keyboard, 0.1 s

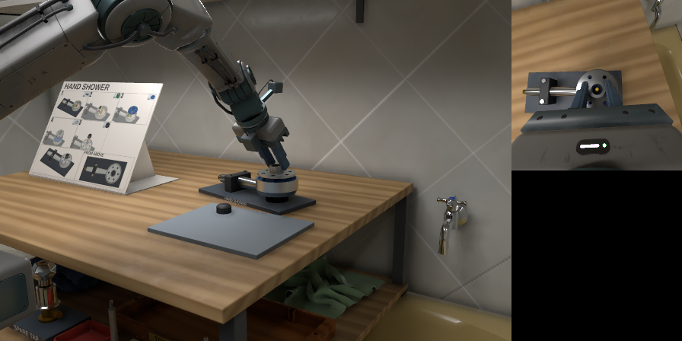R 43 230 1090, 39 81 44, 74 2 -68, 31. Base. Camera 329, 0 22 98, 100 2 0

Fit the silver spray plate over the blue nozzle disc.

> f3 x12
